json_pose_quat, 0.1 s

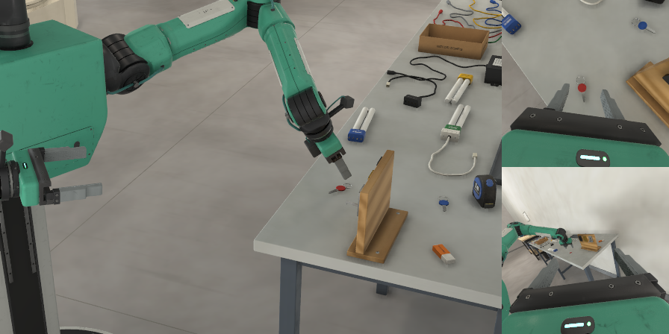R 459 -97 1153, 35 93 -7, 93 -35 -13, 110. L 467 592 926, 9 52 -85, 90 -41 -16, 62. Base. Camera 1593 -781 1825, -64 62 -46, 69 72 1
{"right": {"position": [0.459, -0.097, 1.153], "rotation": [0.425, -0.628, -0.377, -0.532], "gripper": 0.110}, "left": {"position": [0.467, 0.592, 0.926], "rotation": [0.205, -0.822, -0.501, -0.180], "gripper": 0.062}, "base": [0.000, 0.000, 0.000]}

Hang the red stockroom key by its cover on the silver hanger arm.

{"right": {"position": [0.459, -0.098, 1.153], "rotation": [0.426, -0.627, -0.376, -0.532]}, "left": {"position": [0.464, 0.596, 0.920], "rotation": [0.192, -0.761, -0.590, -0.190]}}
